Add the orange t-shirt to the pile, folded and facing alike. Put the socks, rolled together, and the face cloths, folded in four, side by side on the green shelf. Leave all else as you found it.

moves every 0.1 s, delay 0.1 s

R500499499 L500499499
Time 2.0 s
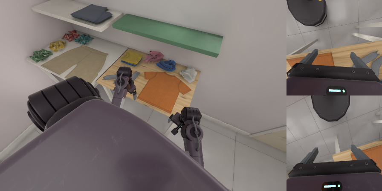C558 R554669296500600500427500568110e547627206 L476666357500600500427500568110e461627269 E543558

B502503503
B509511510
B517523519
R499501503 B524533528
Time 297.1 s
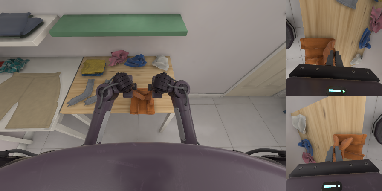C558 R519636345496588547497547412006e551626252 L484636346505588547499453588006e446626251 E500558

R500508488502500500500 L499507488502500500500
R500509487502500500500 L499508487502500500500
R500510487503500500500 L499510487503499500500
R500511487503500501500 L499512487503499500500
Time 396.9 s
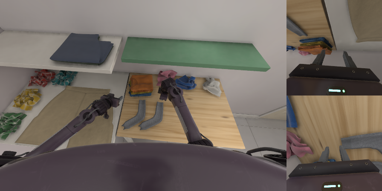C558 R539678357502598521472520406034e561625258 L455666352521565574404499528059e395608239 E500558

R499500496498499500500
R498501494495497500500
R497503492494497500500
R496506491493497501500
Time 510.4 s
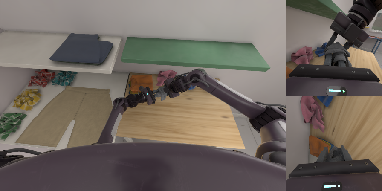C558 R540655356483589542533545417042e610589278 L535649351593507537537498407014e457624255 E500558

R506498500
R506497500499500501500
R505497500
R505496500 L499499499500500500503
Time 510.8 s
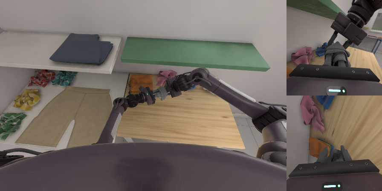C558 R543654356482589541533545417042e611588277 L535649351593507537537498407014e457624255 E500558

R505496499499499500500 L499499499500500501500
R504495499498499501500
R504494498497500502500 L499501498500500502500
R504493497496500503500 L499501498500500503500
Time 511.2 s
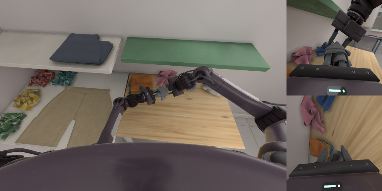C558 R545653356481590539533543416042e612587277 L535649351593508537537498407017e457625255 E500558

R504489496495500503500 L499502498499500503500
R505486495495499503500 L499504497499500503500
R506485494494499504500 L499505497500500503500
R506486494494499504474 L499506496500500503500
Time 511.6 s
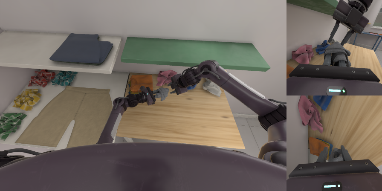C558 R548648355476592532531539413042e613584277 L535651350592513536537499407017e457625254 E500558

R504490493494499504500 L499508496499500503500
R502494493493499504500 L499509496499500503500
R499496491493499504500e499493507 L499510495500500503500
R495497489492498504500e500489508 L499512495500500503500
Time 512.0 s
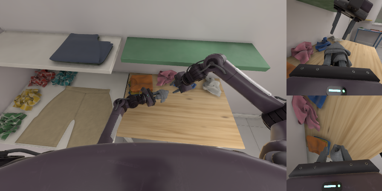C558 R550644352469593522530531410039e614582277 L535655349592517536537500407017e456625253 E500558

R491498488492498504500e498491509 L499513495499500503500
R488500487492498503500e497492509 L499513495499500503500
R487504486492498503500e496494509 L500514494500500503500
R487507487493498504500e496496508 L500515494500500503500
